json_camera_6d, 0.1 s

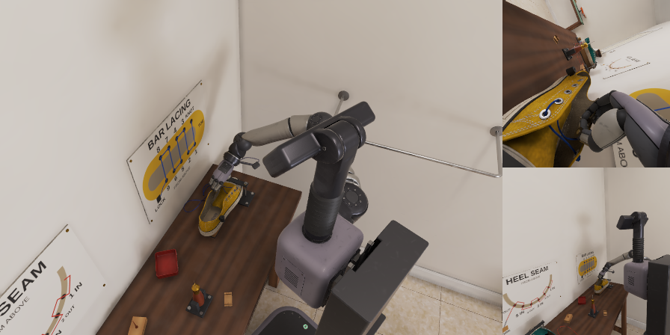R -126 83 1293, -37 70 61, -43 45 -78, 0, tips 14 32 91, 16 44 92, 5 36 62, -8 34 55. Base. Camera 1098, 0 -69 -73
{"arm": {"position": [-0.126, 0.083, 1.293], "rotation": [0.824, 0.551, -0.135, -0.429, 0.451, -0.783], "gripper": 0.000, "thumb": [0.014, 0.032, 0.091], "index": [0.016, 0.044, 0.092], "middle": [0.005, 0.036, 0.062], "ring": [-0.008, 0.034, 0.055]}, "base": [0.000, 0.000, 0.000]}

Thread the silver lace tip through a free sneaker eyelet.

{"arm": {"position": [-0.126, 0.083, 1.293], "rotation": [0.824, 0.551, -0.135, -0.429, 0.451, -0.783], "gripper": 0.000, "thumb": [0.017, 0.049, 0.079], "index": [0.020, 0.028, 0.079], "middle": [0.005, 0.036, 0.059], "ring": [-0.008, 0.034, 0.052]}, "base": [0.000, 0.000, 0.000]}
